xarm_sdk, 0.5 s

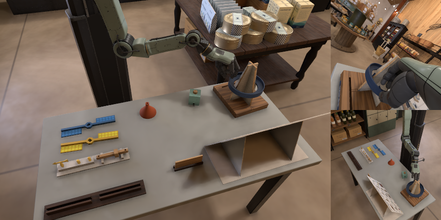R 463 467 156, 30 20 -93, 71 61 36, 18, tips 19 37 148, 30 74 150, 8 75 150, -13 49 79. Camera 1079 -274 876, -58 35 -74, 51 86 0
arm.set_servo_cartesian([462.5, 466.8, 156.0, 158.9, 2.2, 129.8])
arm.set_gripper_position(133)
arm.move_thumb(19.2, 37.3, 148.5)
arm.move_index(30.4, 74.2, 150.3)
arm.move_middle(7.8, 74.6, 149.9)
arm.move_ring(-13.3, 48.6, 79.2)

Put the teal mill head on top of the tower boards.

arm.set_servo_cartesian([457.3, 461.0, 173.0, 159.0, 2.6, 130.8])
arm.set_gripper_position(139)
arm.move_thumb(19.2, 36.9, 148.5)
arm.move_index(30.4, 75.3, 150.3)
arm.move_middle(7.9, 75.7, 149.9)
arm.move_ring(-13.3, 48.8, 78.7)
